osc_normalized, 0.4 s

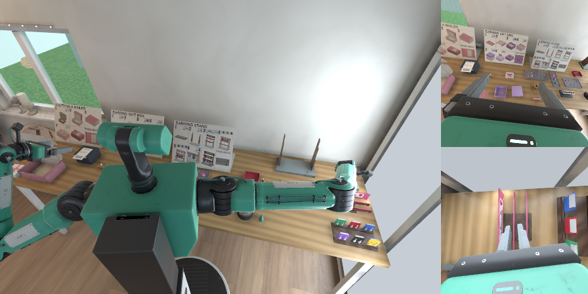R 317 -959 125, 0 -46 -89, -99 11 -5, 15. L 337 452 488, 80 -29 -53, -34 -94 0, 110. Base. Camera -413 -236 1096, 76 -2 -65, -3 -100 -2

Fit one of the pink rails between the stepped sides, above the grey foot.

[-0.139, -0.095, -0.272, 0.074, 0.042, -0.217, 0.73, 0.001, -0.003, 0.001, 0.000, 0.000, 0.000, -1.00, 0.000, 0.000, 0.000]
